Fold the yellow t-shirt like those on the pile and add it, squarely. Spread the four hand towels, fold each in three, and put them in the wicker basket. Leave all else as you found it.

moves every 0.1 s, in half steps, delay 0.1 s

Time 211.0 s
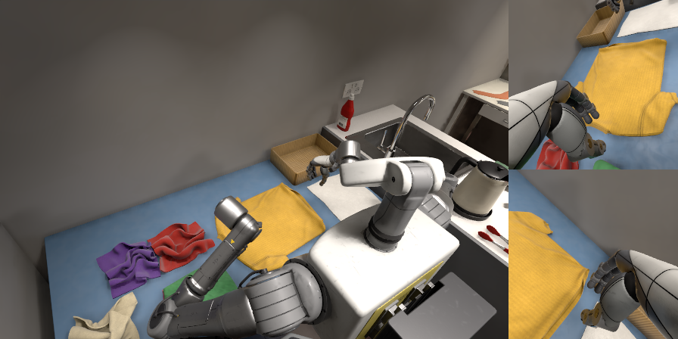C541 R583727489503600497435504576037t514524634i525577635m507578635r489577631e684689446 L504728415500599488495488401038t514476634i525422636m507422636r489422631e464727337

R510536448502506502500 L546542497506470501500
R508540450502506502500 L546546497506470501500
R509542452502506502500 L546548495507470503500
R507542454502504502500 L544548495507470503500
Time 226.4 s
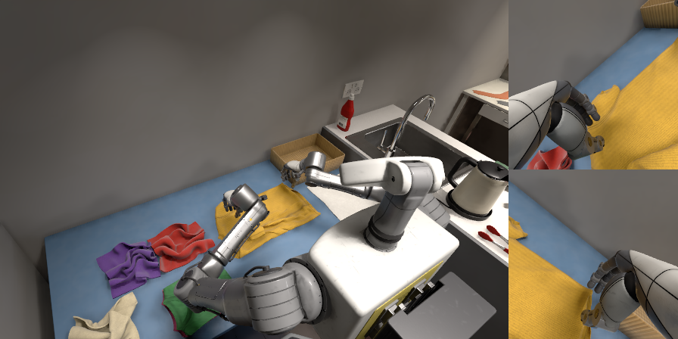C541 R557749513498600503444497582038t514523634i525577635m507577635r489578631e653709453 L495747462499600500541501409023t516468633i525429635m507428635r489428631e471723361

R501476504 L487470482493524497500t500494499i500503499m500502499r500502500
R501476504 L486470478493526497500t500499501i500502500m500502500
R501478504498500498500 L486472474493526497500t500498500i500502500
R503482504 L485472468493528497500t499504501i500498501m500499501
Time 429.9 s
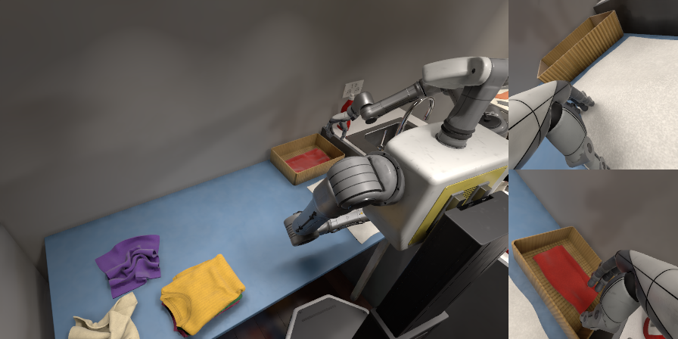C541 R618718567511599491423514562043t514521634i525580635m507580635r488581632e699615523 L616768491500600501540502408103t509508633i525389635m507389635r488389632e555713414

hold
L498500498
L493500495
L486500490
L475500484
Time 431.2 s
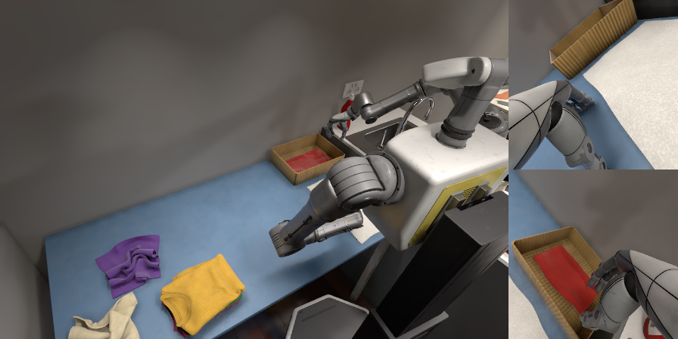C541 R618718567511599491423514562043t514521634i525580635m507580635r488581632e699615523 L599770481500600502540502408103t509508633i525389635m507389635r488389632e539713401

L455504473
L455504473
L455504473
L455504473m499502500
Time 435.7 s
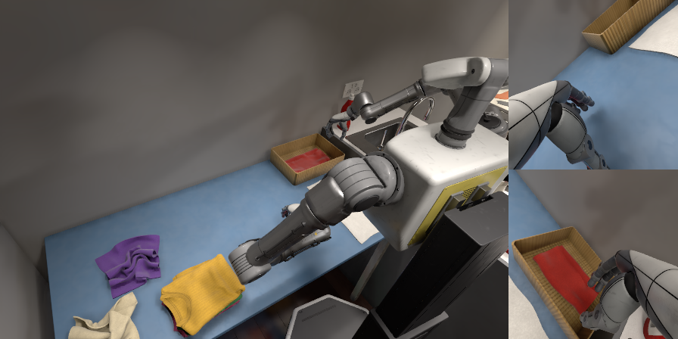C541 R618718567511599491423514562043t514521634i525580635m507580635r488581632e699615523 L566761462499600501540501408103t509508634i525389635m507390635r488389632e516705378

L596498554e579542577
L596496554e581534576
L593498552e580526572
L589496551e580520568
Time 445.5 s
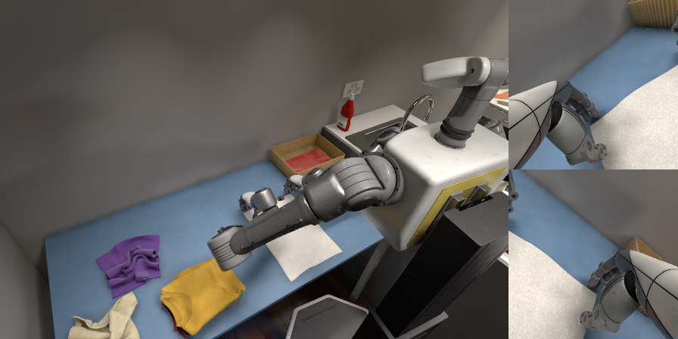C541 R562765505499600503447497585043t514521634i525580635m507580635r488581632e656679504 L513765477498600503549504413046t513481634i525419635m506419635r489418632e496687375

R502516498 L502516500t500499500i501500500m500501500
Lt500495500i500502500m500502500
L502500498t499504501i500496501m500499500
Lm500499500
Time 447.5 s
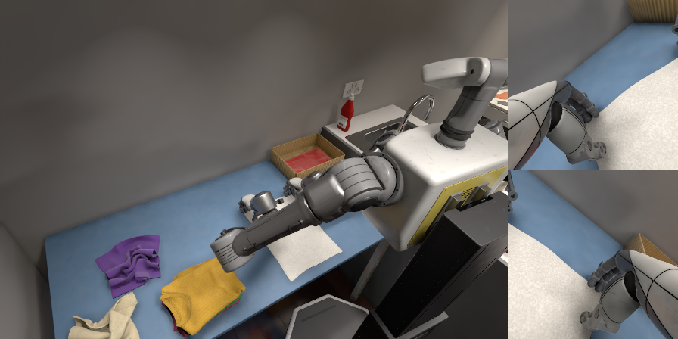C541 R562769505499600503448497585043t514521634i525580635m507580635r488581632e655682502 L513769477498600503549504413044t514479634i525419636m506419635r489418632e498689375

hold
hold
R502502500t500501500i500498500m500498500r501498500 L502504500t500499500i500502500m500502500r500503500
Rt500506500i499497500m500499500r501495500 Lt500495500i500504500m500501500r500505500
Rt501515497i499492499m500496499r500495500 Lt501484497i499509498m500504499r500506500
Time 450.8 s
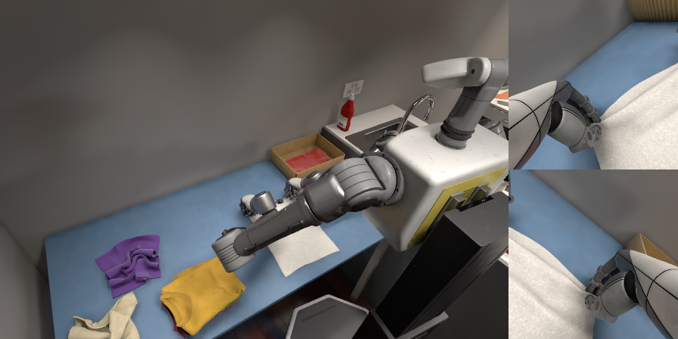C541 R562769506499600503447497585003t518546630i524564634m507566633r489565632e655682501 L513770478498600503549504413003t518453630i524435634m506434634r489434632e499690376

R502504500t498495502i500501500m500501501 Lt498506502i500499501m500500501r500502500
Rt498494502i500502501m500502501 L502504498m500499501r500502500
Lt498506502i501497501
R504506497
R502506500r500499500 Lt499506502r500499500
R502504500t499499501i500500501m500501501 L500504500t499507502i501498501m500500501r500497500
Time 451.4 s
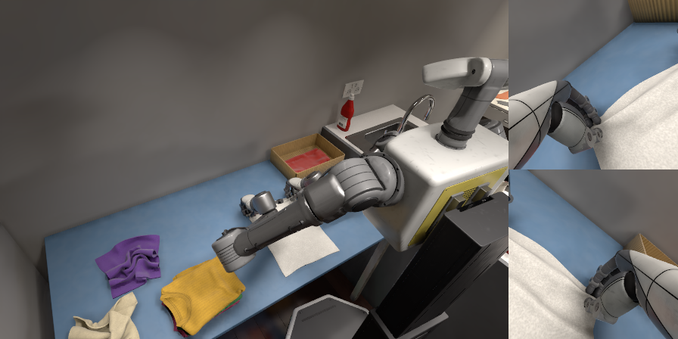C541 R562769506499600503448496585007t517542632i524564634m507566634r489564632e655682501 L513769478498600504549504413007t517458632i524436634m506434634r489437632e499690376

Rt500507498i500496499m500499500 Lt499503501i500499501m500499501r500499500
R502504500t501516494i499491497m500496499 L500506500t500495499i500502500m500501500r500501500
Rt501516494i499491497m500495499r500499500 Lt501488496i499506498m500503499
Rt501514494 Lt501484494i499508497m500504498r500502500
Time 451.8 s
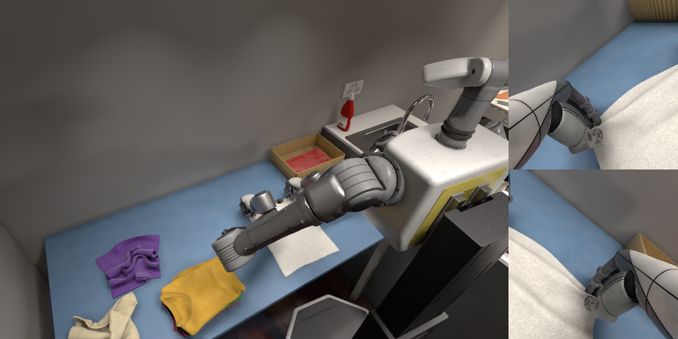C541 R562769506499600503448496585002t518545631i524562634m507564633r489563632e655682501 L513769479498600504549504413003t518456632i524437634m506435634r489437632e499690376

R502504500t501516494i499490497 L502504498t501484493i499510496m500505498
Rt501516493m499497499r500499500 L502502498t501484493
Rt501517493 Lt501484493
R502504502t501517493i499489496m500496499r500498500 L500504500t501484493r500501500
Rt501517493 Lt501484493
R500502500t501517493 Lt501484493i498510497
Rt501517493 Lt501484493m499504499
R500504500t501517493i498488496m499496499r500499500 Lt501484493
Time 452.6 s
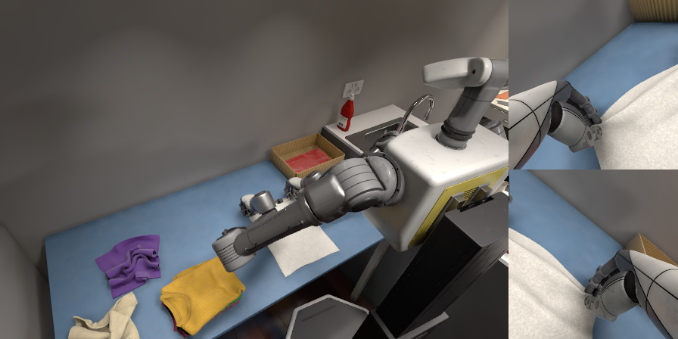C541 R562769507499600503448496585000t518546632i525562634m507562634r489560632e655682501 L513770479498600504549504413001t518454631i524438634m507437633r489439632e499690376

R502504500t501517493 Lt501483493m500504499r500501500
Rt501518493 Lt501483493i499510496m500504499
Rt501518492 Lt501483493
Rt501518492m500496498 Lt501482492i499511496
Rt501518492m500495498r500499500 Lt501483492m500505498
Rt501518492 Lt501483492
R502502500t501518492 Lt501482492
R498498502t501518492 L500498502t501482492
R495492507t501519492i498487495 L497492505t501482492
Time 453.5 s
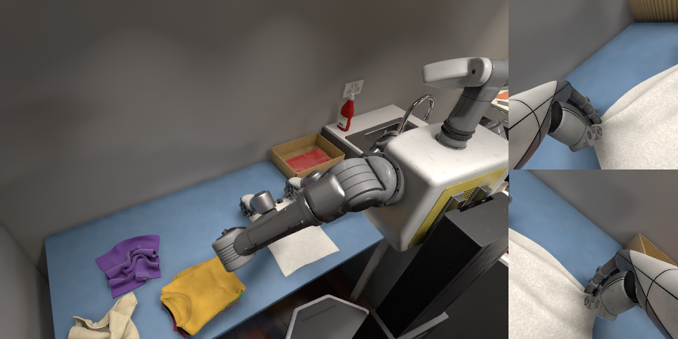C541 R562769507499600503448497585000t518546632i525562635m506561634r489558632e655682501 L513769479498600504549504413000t518454632i525438634m506437634r489440632e499690376

R492488511t501519492 L494488511t501482492
R491488518498500502500t502519492 L491486518t501482493
R489490520t502519492 L491488520t501482493
R488492524t502519492 L489490522t501482493r500501500
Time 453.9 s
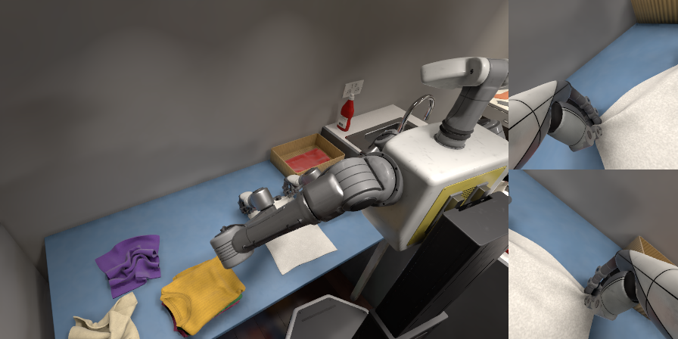C541 R559768510498600502448497585000t518546632i526562635m506561634r489558632e654681502 L511768482498600503549504413000t518454632i525437634m506437634r489440632e498689378

R486494527t502519492m500495498 L488494524t501482492i498512496m500506498
R482496527t502519492r500499500e478488501 L484496529t501482492
R483496531t502519492i497486495 L483496531t501482492i498513495r500501500
R481496535t502519492 L481496533500500500500t501482492
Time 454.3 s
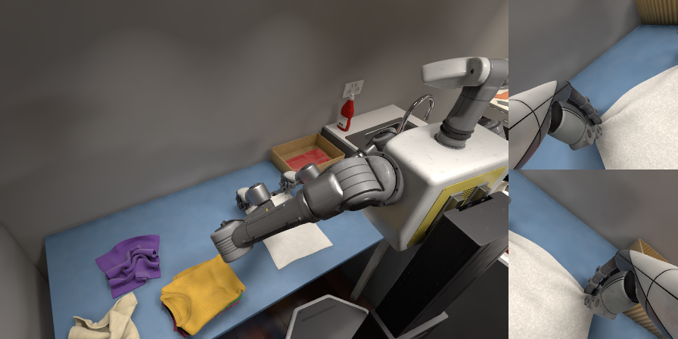C541 R555767517498600502448497585000t518546632i526562635m506562634r489558632e650679502 L507767488498600503549504413000t518453632i525437635m507437634r489441632e497688384

R480496538t502519492m500494498 L480496538t502481492i498513495
R479496536t502519491 L480496538t502481492e498492541
R483496531t502520491i497485495r500499500 L483496533t502481492
R488498524t502520491 L485496523t502481491r500501500
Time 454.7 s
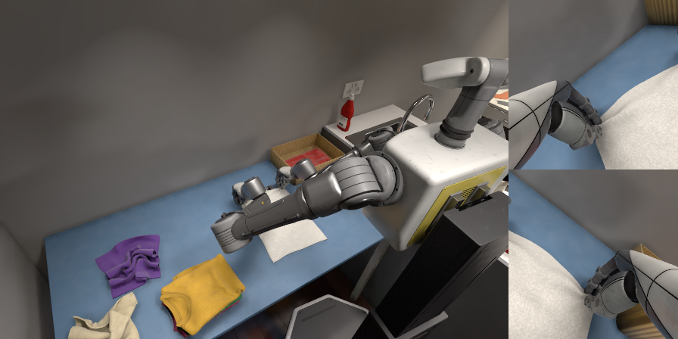C541 R551767524498600502448497585000t518546633i526562635m507561635r489557632e647678502 L503767495498600503549503413000t518453632i524437635m507437635r489441632e497687389

Rt502520491 L494498511t502481491m499507497
R500496502t502521491i497485494m499494498 Lt502481491i498514495
Rt502521491r500499500 Lt502481491
R504498499t502521491 Lt502481492
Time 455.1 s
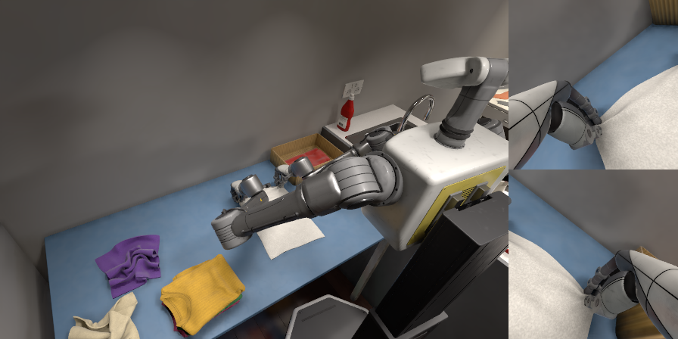C541 R549766526498600502448497585000t518546633i526561636m506561635r489556632e644677501 L501767498498600503549503413000t518453632i524437635m506438634r489442632e497687392

Rt502521491m500493497 Lt502481492
Rt502521491 Lt502481492
Rt502522490 Lt502481491
R504500499t502522490i496484494 Lt502481491
Rt502522490 Lt502481491
Rt502522490 Lt502481491
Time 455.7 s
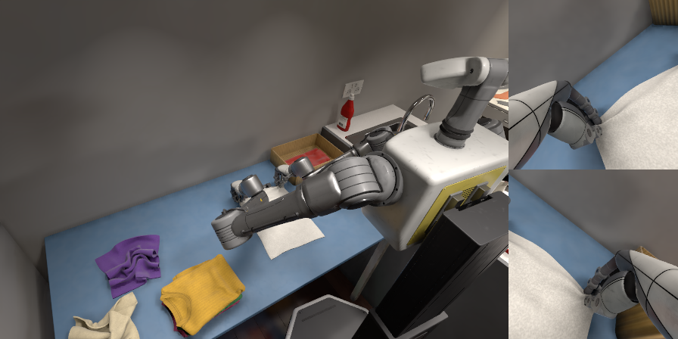C541 R549767526498600502448497585000t518546633i525561636m507560635r489556632e645678501 L501767498498600503549504413000t518453633i524437635m506438634r489442632e497687392

Rt502522490r500499500 Lt502481491
Rt502522490 Lt502481491
R504492497t502522490 L502492498t502481491
R503486495502500502500t502522490 L503486495502500502500t502481491
R507478491505500503500t502522490e504490510 L507478493t502481491
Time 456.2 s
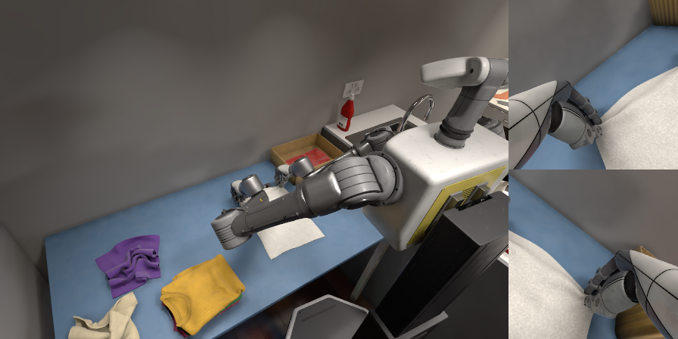C541 R550766526498600502448497585000t518546633i525562636m507560635r489555632e645677501 L501766498498600503549504413000t518453633i524437635m506438634r489442632e497687392

R510472484505500503500t502522490 L508474489505500503500t502481491
R511470482505502503500t502522490 L511472482505500503500t502481491
R515474477504502501500t502522490 L515476477505500503500t502481491
R518478471504500501500t502522490 L515478477505502503500t502481491
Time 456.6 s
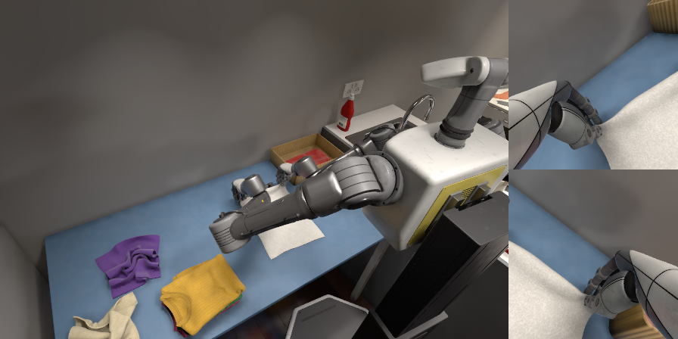C541 R551761523495600506448492585000t518546633i525562636m507560635r489555632e648676504 L503761495496600506549507413000t518453633i524437635m506438634r489442632e496686388

R520482471504500501500t502522490 L516482475504502501500t502481491
R520486471504502501500t502522490 L518486473504500501500t502481491
R517488469505502503500t502522490 L518488473504500501500t502481491
R519490467t502522490e511504502 L518490471505502503500t502481491e497498478
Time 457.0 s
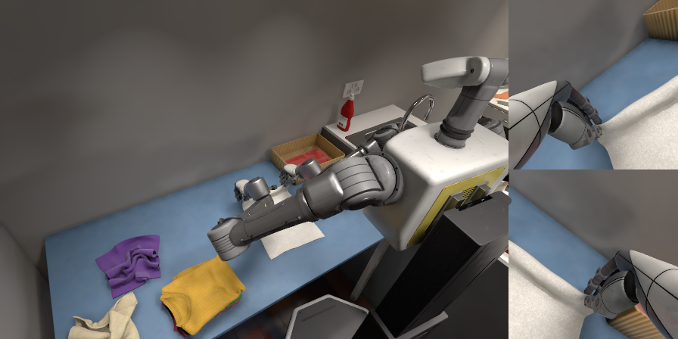C541 R554757517494599509449489585000t518546633i525562636m507560635r489555632e652676505 L506758490495599510548511413000t518453632i524437635m506438634r489442632e495686382

R521492466504502501500t502522490e511502502 L518492471t502481491
R519494469504502501500t502522490 L518496471502500502500t502481491
R519498467502502502500t502522490 L518496473504500501500t502481491
R521498466502502502500t502522490 L518498471t502481492
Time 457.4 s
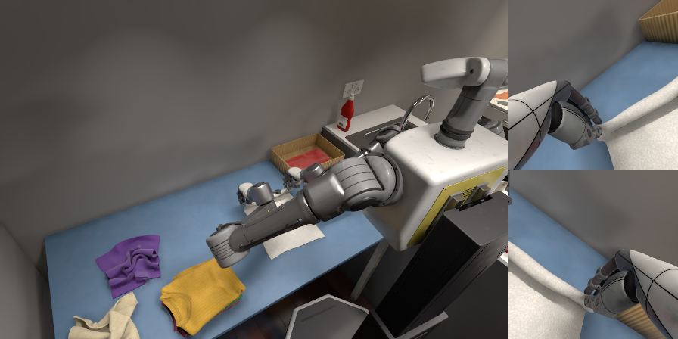C541 R559756510492599513451485586000t518546633i525562636m507560635r489555632e656679504 L509756484493599513548515413000t518453632i524437635m506438634r489442632e495686375

R521500466504502501500t502522490 L520500473502502502500t502481492
R521502468504500501500t502522490 L518502471502502502500t502481491
R519504469504500501500t502522490e505510493 L518502471505502503500t502481491
R519506469504502501500t502522490e505510491 L518506473t502481491
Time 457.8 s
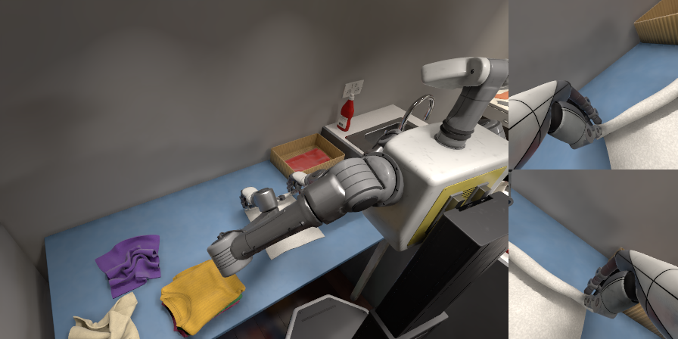C541 R563756503491598516451482586000t518546633i525562636m507560635r489555632e658682503 L513757478491598515546518413000t518453633i524437635m506438635r489442632e497687369

R519510469504502501500t502522490e504516487 L518510473504500501500t502481491
R519514469504502501500t502522490e506520485 L518512473504500501500t502481491
R517516469505502503500t502522490e506520485 L518514473505502503500t502481491
R516518473505500503500t502522490 L515518477507502503500t502481491
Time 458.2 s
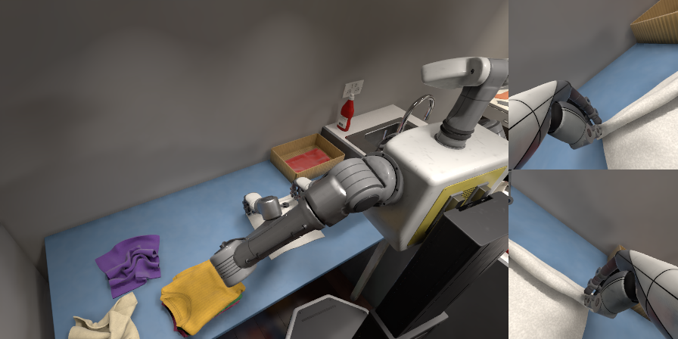C541 R566759498490598518453479586000t518546633i525562636m507560635r489555632e659684501 L515759473490598518546520413000t518453632i524437635m506438635r489442632e499689364

R515524477505500503500t502522490 L513524480507500503500t502481491
R512524484505500503500t502522490 L510522486505500503500t502481491
R508520489505502503500t502522490 L507518491504500501500t502481491
R505514495t502522490 L505512495t502481491
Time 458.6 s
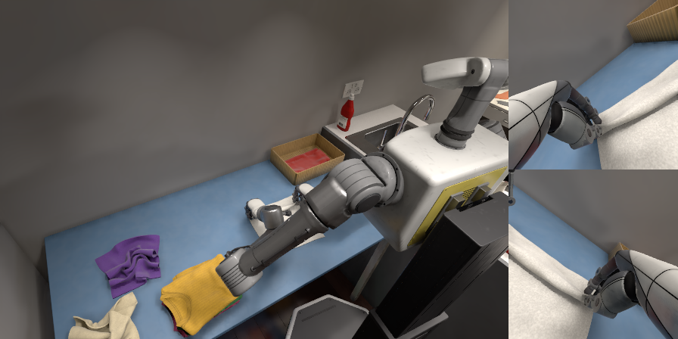C541 R568764494488597522454475585000t518546633i525562636m507560635r489555632e660690496 L517764470488597522545525414000t518453632i524437635m506438635r489442632e504693359

R504506497502500500500t502522490 L504506497t502481491
Rt502522490 L502500498500500502500t502481491
Rt502522490 Lt502481491
Rt502522490 Lt502481491
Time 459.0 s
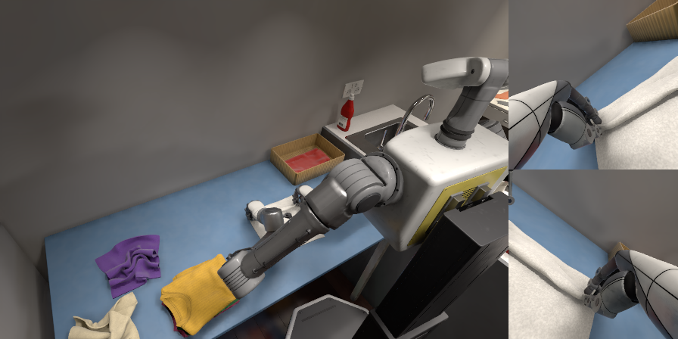C541 R568765493488597523454474585000t518546633i525562636m507560635r489555632e660690495 L518765469488597522545525414000t518453632i524437635m506438635r489442632e505693359

Rt502522490 Lt502481491
Rt502522490 Lt502481491
Rt502522490 Lt502481491
R502498500t502522490 Lt502481491
Rt502522490 Lt502481491
Rt502522490 Lt502481491
Rt502522490 Lt502481491
Rt502521491 Lt502482492
R502496500t501514494i498488495m500496498r500502500 L502496500t501488495i499511496m500505498r500499500
R502496500498500500500t500502499i499495498m500499500r500505500 Lt499501500i500504499m501501500r500495500
R502496500496500499500t498491501i500503499m500505500r500509499 L502494502498500498500t498512502i500497500m501496501r500491500
R500494500493500497500t499493501i500500499m500501500r500506500 L500494502493500497500t498510502i500499500m501498501r500495500e484488517
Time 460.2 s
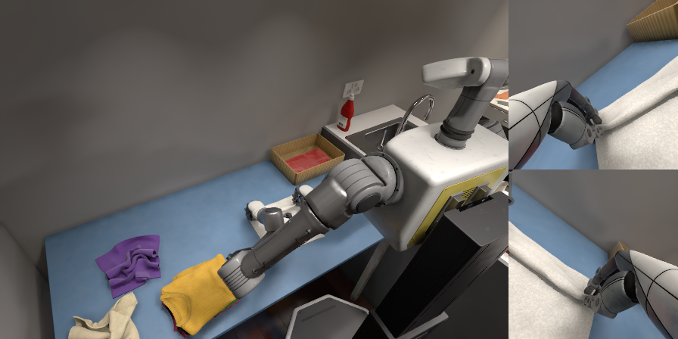C541 R568765493488597523454474585000t518546633i525562636m507560635r489556631e660690496 L518765469488597523545526414000t518453633i525437635m506438635r489441632e505693359

R500494502493500497500t498490501i500503499m500505500r500506500 L500494502491500495500t498513501i500495500m500495500r500494500e481486519
R500494502491500495500t499496500i500502500m500502500 L500494502491500495500t499504500i500499500m500499500r500499500
R501496504489500494500t499495500i500505500m500505500r500505500 L501494504489500496500t499504500i500496500m500496500r500496500
R499496504487500494500t500499500i500502500m500502500r500503500e494484513 L501494504489500494500t500501500i500498500m500498500r500498500
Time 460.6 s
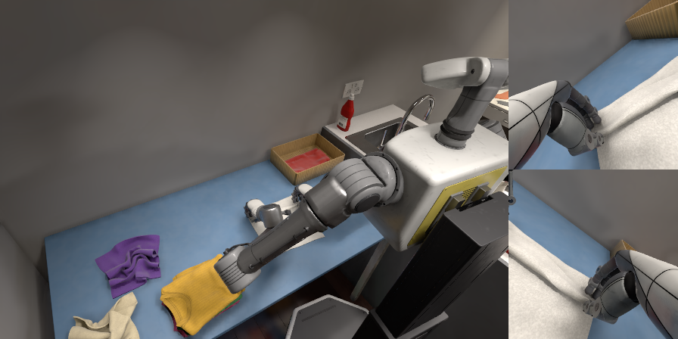C541 R568764494491598517453480586012t516536634i525564635m507565635r489564631e660689497 L517764470491598517546520413017t516466634i525434635m507434635r489433632e502691362

R499496506487500494500t499496500i500505500m500505500r500505500 L501496506487500492500t499504500i500495500m500495500r500495500
R497494507487500492500t500498500i500502500m500502500r500502500 L501494506485500492500t500501500i500498500m500499500r500498500
R497496507485500492500t499495500i500505500m500505500r500505500 L499496506485500492500t499504500i500496500m500496500r500496500
R495496507483500493500t500498500i500502500m500502500r500502500 L499496508483502493500t500502500i500499500m500498500r500498500
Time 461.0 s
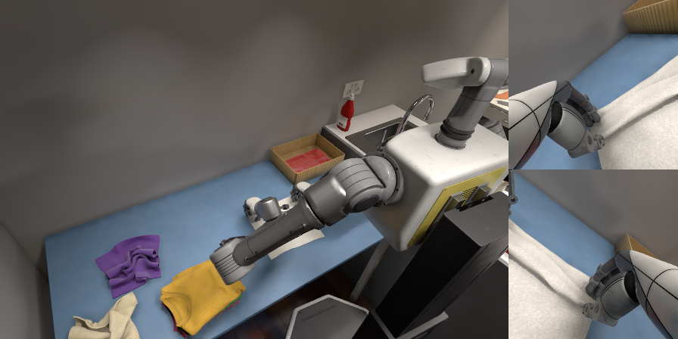C541 R567764495496600508452491587020t516533634i525569635m507569635r489569631e659686500 L517764471496600508546509412023t515469634i525430635m507430635r489429632e498688367

R493498509478498489500t499495500i500505500m500505500r500505500 L500496512478504489500t499505500i500495500m500495500r500495500
R490498514475496486500t500498500i500502500m500502500r500502500e477466522 L501496516474504488500t500501500i500499500m500499500r500499500
R488496514475494486500t499495500i500505500m500505500r500505500 L503496518474504488500t499504500i500496500m500496500r500496500
R487498510480496489500t499493500i500507500m500507500r500507500 L504498515478504489500t499506500i500494500m500494500r500494500
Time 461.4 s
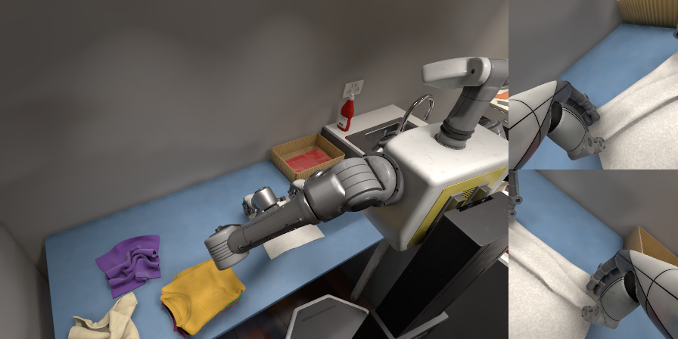C541 R566764496504600493451508587028t515529634i525573635m507573635r489574631e657681503 L517764472504600493545492411030t515472634i525426635m507426635r489425632e493684375

R492506499487498494500t499493500i500507500m500507500r500507500 L507504509487502494500t499507500i500493500m500493500r500493500e492488540
R496510490493500497500t499495500 L510510500493500497500
R506506485 L512508488
R513500478500500500500 L513502480
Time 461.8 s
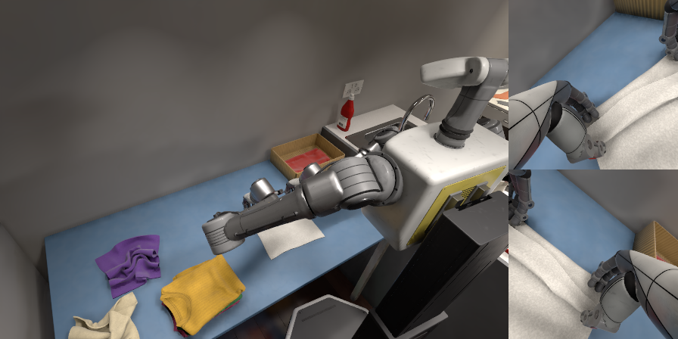C541 R564765496510598482450521584042t514522634i525580635m507580635r489581631e653679504 L518765474509598482542480412043t514478634i525420635m507420635r489419632e491681383

R518498471 L518498471
R521500466 L519498465
R523500464 L520498462
R523498464e508506497 L520498462
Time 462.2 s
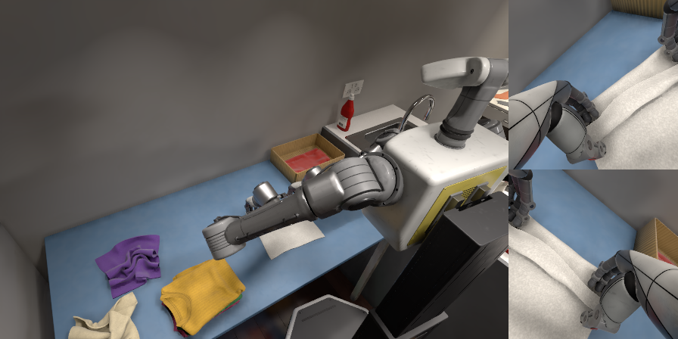C541 R567765491510598482450521584043t514521634i525580635m507581635r489581631e655681503 L521765469509598482542480412044t514479634i525419635m507419635r489419632e492682379

R521498464e506504497 L521498464500502500500
R519500465500498500500e506506497 L521498466
R519500465500496500500 L521500466498502500500
R521498464 L521500464498504500500
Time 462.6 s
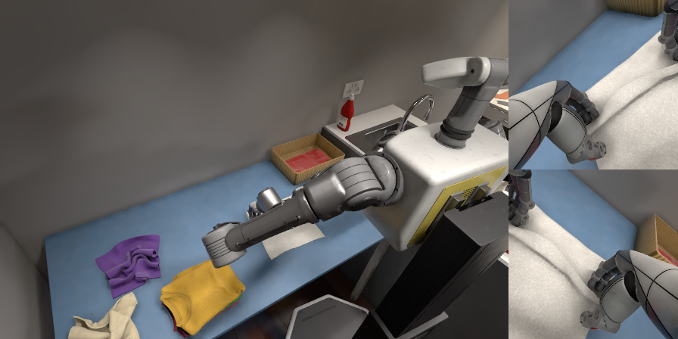C541 R571766483510598483450520584043t514521634i525580635m507581635r489581631e658683502 L526765460509598482542480411044t514479634i525419635m507419635r489419632e492682372

R520498462500494500500 L518498463500506500500
R522500462500494500500i500500501 L520498462500506500500
R522500460498492498500 L522498460500508500500e497492480
R522496460500492500500 L524498458500508500500
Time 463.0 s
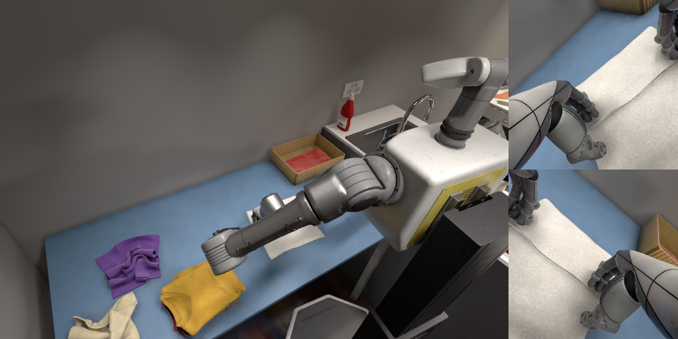C541 R575765476511598483447520582043t514521634i525581635m507581635r489581631e660685500 L529765454508598481539480410044t514479634i525419635m507419635r489419632e492682367

R524488458502492502500e508500501 L521488456502510502500
R527476455505490503500 L523476452504512501500
R529462453507488505500 L522462448509514503500
R529456453509488507500 L522456446511514502500
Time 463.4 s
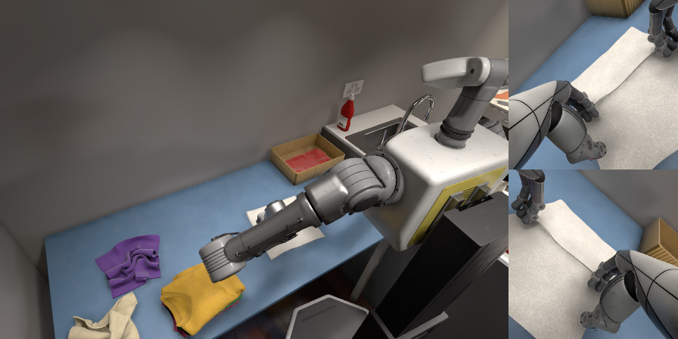C541 R580762466510598486440517578044t514521634i525581636m507581635r489581631e663686500 L534762443505598483531482407044t514479634i525419635m507419635r489419632e492677357

R524460460509488507500e505498503 L519460454511512502500
R518470471505490505500e501496504 L513470468509510503500
R510484484e499496504 L507484483
R505496495500500500500
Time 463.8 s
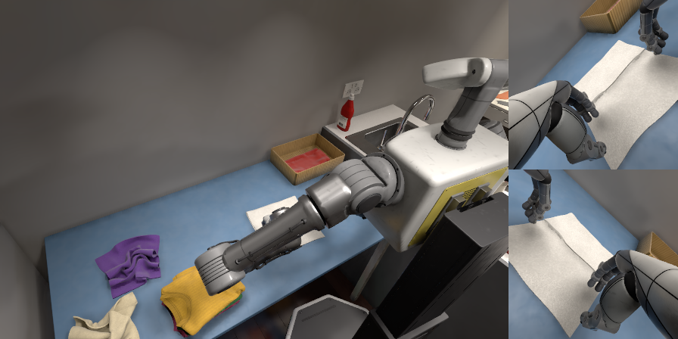C541 R584755459507599492434510575044t514521634i525581636m507581635r489581631e664686501 L537755436502599490524489403044t514479634i525419635m507419635r489419632e491673350

R502500500
hold
R502500498 L502500498502498500500
R503508495505504503500 L501508494506494501500
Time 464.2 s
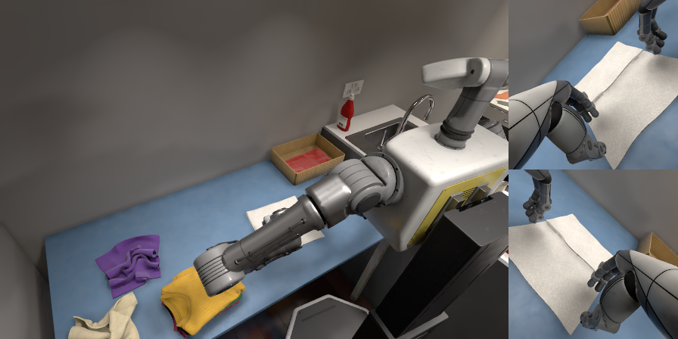C541 R584755459507599492434510575044t514521634i525581636m507581635r489581631e664686501 L537755435502599490523490403044t514479634i525419635m507419635r489419632e491673349

R505518491509512507500 L500518488509488503500
R506528487511516508500 L499528484513482504500
R506534487513518508500 L499532482515480504500e538530462
R506534489511518506500 L499534484513482504500e536528470
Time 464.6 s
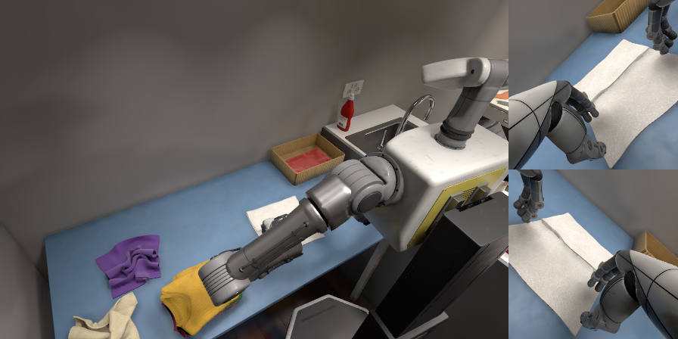C541 R584758458503600496439504579044t514521634i525581636m507581635r489581631e664691496 L536758434501600496531496405044t514479634i525419635m507419635r489419632e495676344

R505532491507516505500 L501532492509486503500
R505530495505512503500 L501530496505490503500
R504526497502510502500e497514482 L502526498502492502500
R504518497502506502500 L502518498
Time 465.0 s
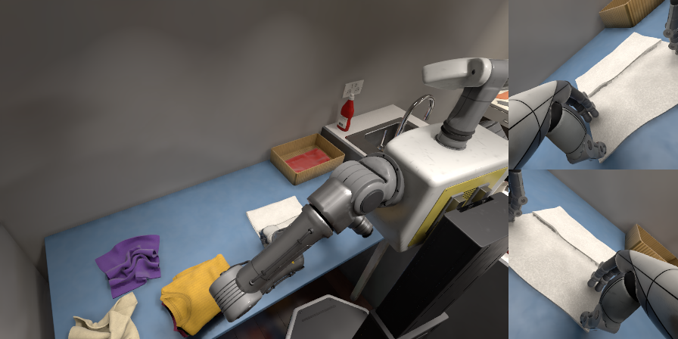C541 R585766456499600502450497586044t514521634i525581636m507581635r489581631e664698488 L536766432499600503542503409044t514479634i525419635m507419635r489419632e503683339

R504510499502504502500 L502512498
R502504500
hold
hold
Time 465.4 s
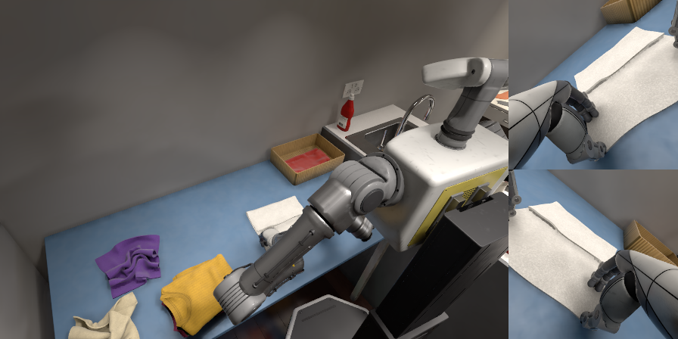C541 R585768456498600503452496588044t514521634i525581636m507581635r489581631e664699487 L535769432499600503543503410044t514479634i525419635m507419635r489419632e504684339

hold
R502500498 L502500500
R504502497 L502502500
L502502500
R502502500 L502502500
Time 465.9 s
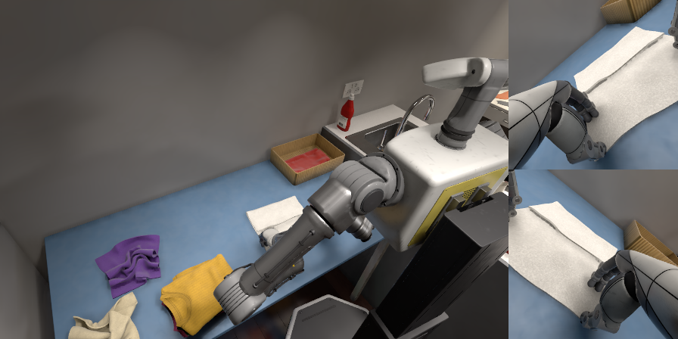C541 R585769456498600503452496588043t514521634i525581636m507581635r489581631e664699487 L535769432499600503543503410044t514479634i525419635m507419635r489419632e504684339

hold
Ri500498499 L502502500t500498500r500501500
R502502502r500497500 Lr500503500
R500502502500500500500t500508499i499494499m500498500r500494500 L502504502t501491499i500504500m500502500r500506500
R501502504t501517497i499491499m500496499r500494500 L500502502t501482497i499508499m500504499
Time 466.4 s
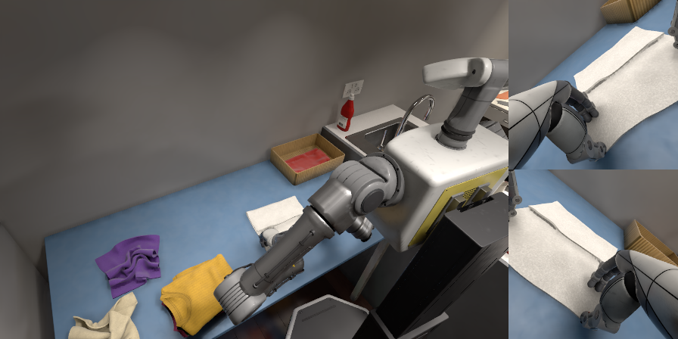C541 R585769456498600503452496588042t514521634i525579635m507581635r489580631e664699487 L535769432499600503543503410044t514479634i525419635m507419635r489420632e504684339

R501502504t502526493i499486497m500493498 L501502504t502474493i499513497m500507498
R501502504t502522494i499488497m500492498r500497500 L499502504t502477493i499513497m500508498r500503500
R500502502t500515495i499490497m500493499r500496500 L500502502t501484495i499511498m500507499r500504500
R500500502t499507499i500493499m500495500r500495500 L500500502t499492498m500505500r500504500
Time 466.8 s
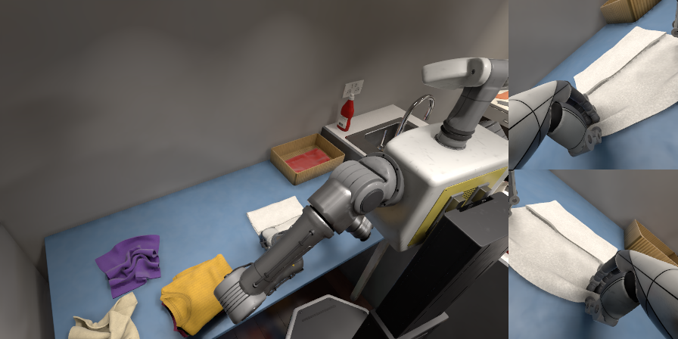C541 R584769457499600503452497588008t518545628i524566633m507573633r489574631e664699487 L535769433499600503543503410008t518454628i524433633m507427633r489426632e504684340

R500500502t499506499i500493499m500496500r500495500 L500500502t499495499i500505499m499505500r500504500
R500502502t499507498i500492499m500495500r500495500 L500502502t499493498i500507498m499506499r500505500
R501502504t499508497i499491498m499495499r500495500 L500502502t499493498
R499502504t500510497m499495500 L501502504t499492498i499508498m500504499r500504500
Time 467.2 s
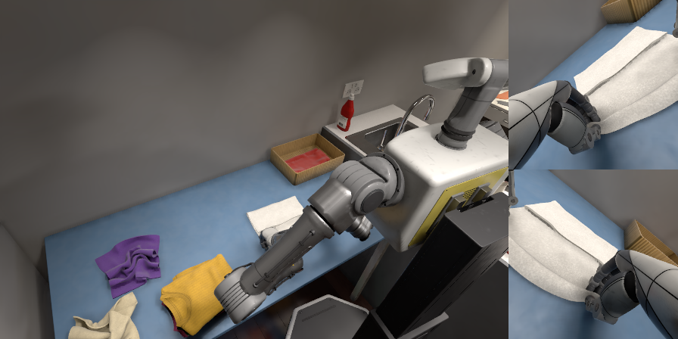C541 R584769458498600503452496588004t518545630i524563634m507568633r489567631e664698487 L535769433499600503543503410002t519452629i524434633m506433633r489432632e504685340

Rt500511496i499491497m500495499r500497500 L499504504t499492498m500504500
R501502504t500512496i499490497r500498500 L499504504t499492498i499509498r500502500
R501504504t500512496i499489497m500495499r500497500 L499504504t500491496i500510497m500504499r500502500
R499504506t500512496 L499504504t500490496m500505499r500502500
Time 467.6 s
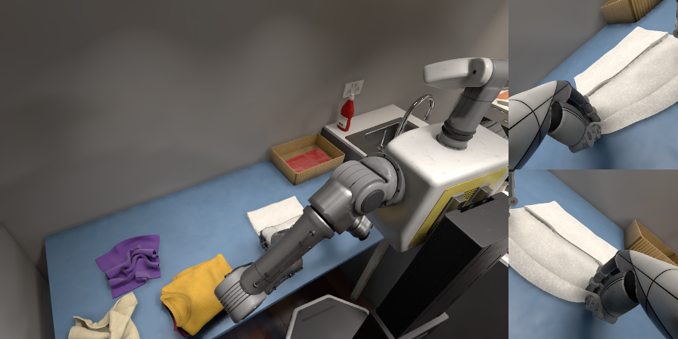C541 R584769458498600503452496588003t518546630i524563634m507566634r489564631e664698487 L535769434499600503543503410001t519452630i524435634m506434634r489434632e504685340

Rt500513495i499489496r500498500 L499504504t500490496i499511497r500502500
R501504506t501514495i499488496m500495499r500498500 L499502504t500490496
R501504506t501515494m500495498 Lt500489496r500501500
Rt501515494 L500504502t500488495i499511496m500505498r500502500
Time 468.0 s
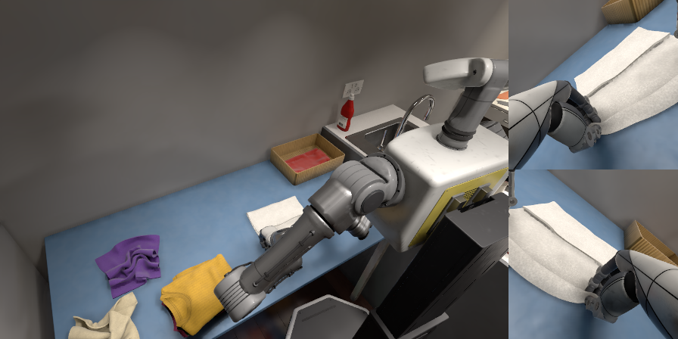C541 R583769459498600503452496588002t518545631i525562634m506564634r489561631e664698488 L534769435499600503543503410001t518452630i524435635m506435634r489437632e504685341

Rt501516494i498487496m500494498r500498500 L500504502t500488495
R502504502t501516494 Lt500487495
Rt501516494 L500502500t500487495
R502504502t501517493i498487495m499494498r500499500 Lt500487495
Rt501518493m499493498 Lt500488495i499512496
